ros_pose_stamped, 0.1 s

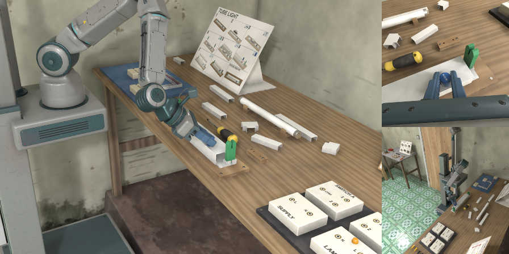R 364 -468 914, 72 -27 -64, -35 -94 0, 19. Base. Camera -259 -1450 1528, 44 78 -44, 87 -49 1
pose: {position: {x: 0.3643, y: -0.4679, z: 0.9136}, orientation: {x: 0.891, y: -0.163, z: 0.416, w: 0.074}}
gripper: {position: 0.0192}
base: {forward: 0.0000, left: 0.0000, turn_left: 0.000}

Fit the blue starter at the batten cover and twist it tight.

pose: {position: {x: 0.3640, y: -0.4683, z: 0.9126}, orientation: {x: 0.877, y: -0.237, z: 0.405, w: 0.107}}
gripper: {position: 0.0000}
